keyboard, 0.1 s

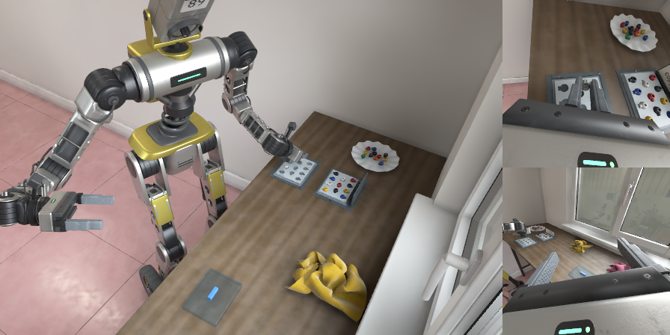R -310 726 639, 99 7 7, 9 -36 -93, 110. L 238 1019 1220, 61 61 51, 65 0 -76, 16. Base. Camera 1821, 3 67 74, 100 -4 0

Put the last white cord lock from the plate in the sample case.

L> a1 f4 w1 q1 x6
